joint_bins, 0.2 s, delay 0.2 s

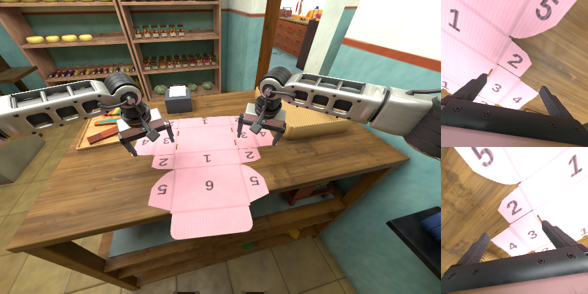R joints 85 29 -89 82 -103 79 -111, 555 -124 67, 22 3 -97, 25 96 9, 110. L joints 84 46 -88 96 -105 81 -101, 517 217 67, 22 2 -97, -46 89 -8, 110. Torso joints 329. Base. Head 0 43. Camera 123 0 427, 73 0 -68, 0 -100 0

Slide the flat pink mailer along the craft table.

121 126 125 125 123 121 128 164 121 127 125 125 122 120 129 177 128 128 128 128 128 128
